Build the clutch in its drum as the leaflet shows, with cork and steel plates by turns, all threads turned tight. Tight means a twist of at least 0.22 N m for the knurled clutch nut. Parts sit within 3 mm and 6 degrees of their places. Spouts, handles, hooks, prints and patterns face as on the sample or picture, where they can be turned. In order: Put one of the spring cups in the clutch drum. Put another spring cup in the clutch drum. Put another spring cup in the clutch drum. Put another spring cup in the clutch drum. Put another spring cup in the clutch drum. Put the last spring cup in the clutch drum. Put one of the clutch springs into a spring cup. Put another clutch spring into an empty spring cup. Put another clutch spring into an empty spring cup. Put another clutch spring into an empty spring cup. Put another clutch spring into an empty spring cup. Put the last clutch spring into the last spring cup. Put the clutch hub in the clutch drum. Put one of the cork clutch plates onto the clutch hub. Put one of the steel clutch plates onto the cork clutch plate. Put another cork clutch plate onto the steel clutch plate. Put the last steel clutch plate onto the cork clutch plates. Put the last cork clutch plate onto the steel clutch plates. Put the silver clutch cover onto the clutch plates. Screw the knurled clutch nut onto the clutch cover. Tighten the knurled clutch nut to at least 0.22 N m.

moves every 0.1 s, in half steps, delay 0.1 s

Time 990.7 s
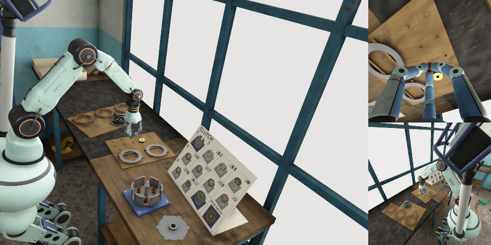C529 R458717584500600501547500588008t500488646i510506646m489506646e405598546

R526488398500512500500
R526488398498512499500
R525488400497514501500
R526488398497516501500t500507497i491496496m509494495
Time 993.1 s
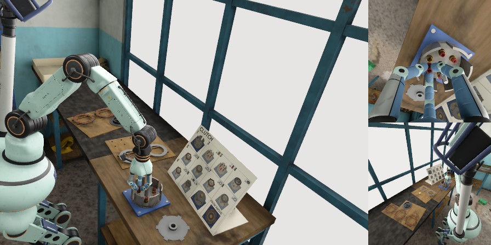C529 R483713480500600500581500558009t500488646i510506646m489506646e417599504

R500500500
hold
hold
R500518500
R499534502
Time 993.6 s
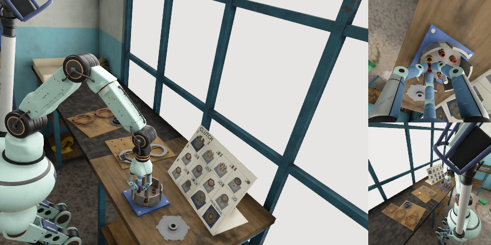C529 R483715480500600500581500558009t500488646i510506646m489506646e418600504

R499536502
R500526500
R500516500
R500514500
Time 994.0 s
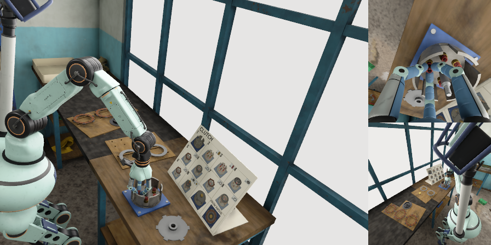C529 R483720480500600500581500558009t500488646i511506646m489506646e420602504

R500514500
R500514500
hold
R500502500
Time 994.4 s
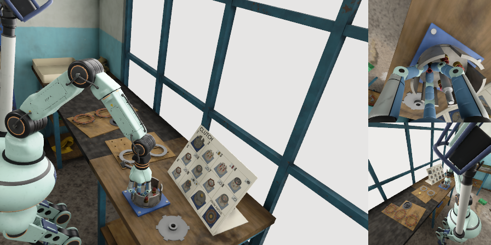C529 R483723480500600500581500558009t500488646i511506646m489506646e422603503

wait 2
Rt500502499i497499499m503497498
Rt500501500i499500500m501500500
Rt500498500i502501500m498501500
Rt500496500i504502500m497502500
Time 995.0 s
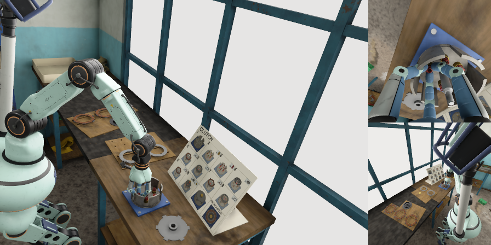C529 R483723480500600500581500558011t500487646i511506647m488507647e422603503

Rt500494500i506504500m495503500
Ri505503500
Ri503502500
hold
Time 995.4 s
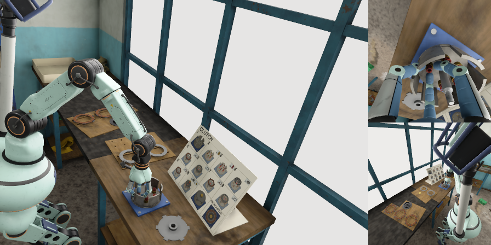C529 R483723480500600500581500558021t500481646i516509647m484509646e422603503

Ri501501500
Ri501501500
hold
hold
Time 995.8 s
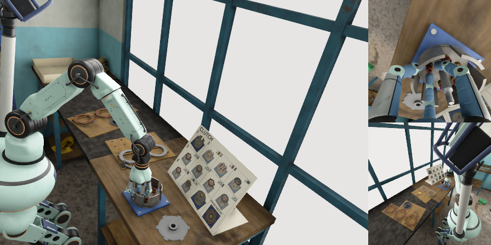C529 R483723480500600500581500558022t500481646i517510646m484509646e422603503

R500494500
R500478500m498501500
R500460500m499500500
R500444500
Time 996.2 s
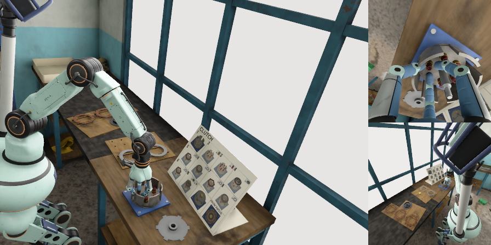C529 R483720480500600500581500558023t500481646i517510646m483510646e421602504

R500438500m501500500
R500440500
R500456500
hold
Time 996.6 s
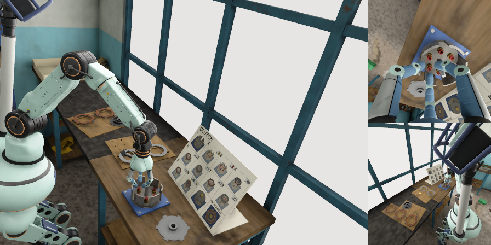C529 R483706480500600500581500558023t500481646i517510646m483510646e414596505

hold
hold
R502500501
R500496500t500493500i505503500m494503500
R498480504t500481500i515509500m484509500
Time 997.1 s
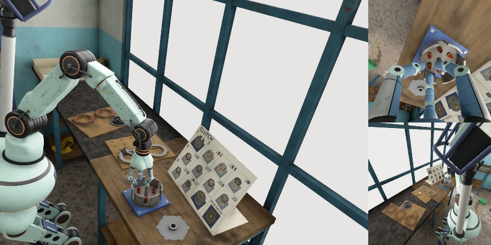C529 R483706480500600500581500558023t500481646i517510646m483510646e414596505

R495464513t500471500i525514500m475514500
R485470544502498501500t500472500i525515500m475515500
R474486577500496500500
R468498594500494500500m491505500
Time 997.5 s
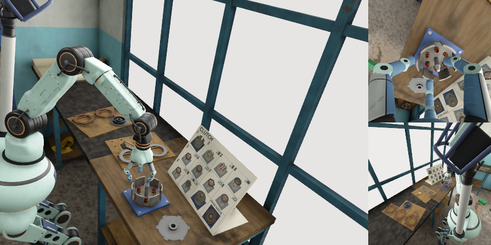C529 R481700487500600500581500559082t500450647i542524647m458524647e409592510

R465506599500494500500i504502500
R466510597500494500500
R465512602502494501500
R465510602502494501500
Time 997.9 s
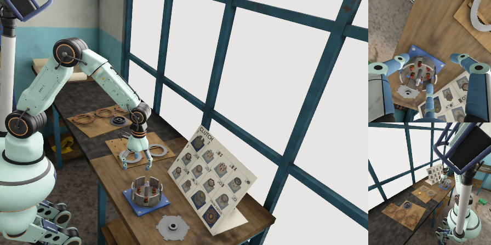C529 R475701506501600499579500562093t500445647i547528647m453527647e404589516

R466510600502492501500
R466512600502492501500
R467510598502492501500
R466510600502492501500
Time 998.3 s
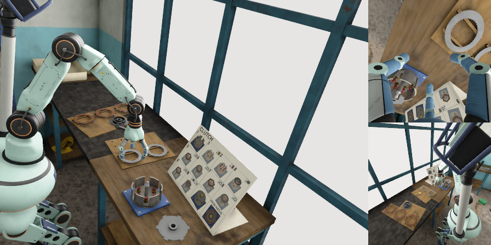C529 R466704531500600500575500567093t500445647i548528647m453527647e398587525

R466512600500492500500
R465512599500492500500
R466510600502492501500
R467510598502492501500
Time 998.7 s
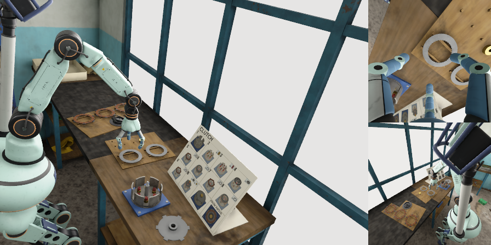C529 R459707553500600499570500571093t500445647i548528647m453527647e396588532

R466512600502492501500
R466512600502490501500
R466510600502490501500
R466510600503492499500
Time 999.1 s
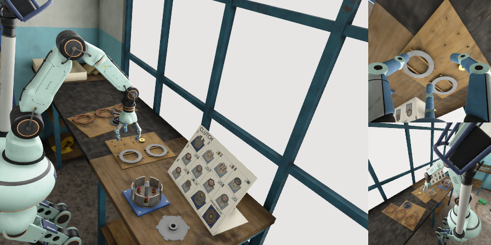C529 R453709573500600499566501575093t500445647i548528647m453527647e397590538

R467510598503492499500
R466512600502492501500
R465512602502492501500
R466512600500492500500
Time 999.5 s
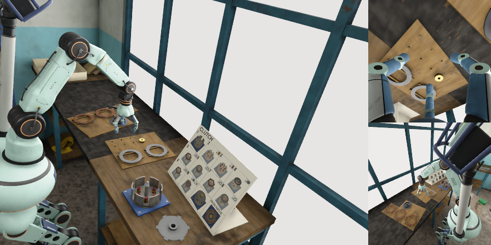C529 R445711595500600500561500579093t500445647i548528647m453527647e397594548

R467510598500492500500
R467510598502494501500
R468510601503494499500
R467512603503494499500
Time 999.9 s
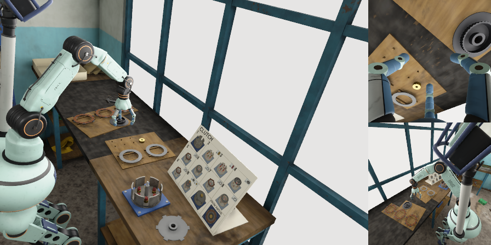C529 R437714620500600499556501583093t500445647i548528647m453527647e396603563

R467512598502494501500
R469514590502494501500
R472516581
R482522554
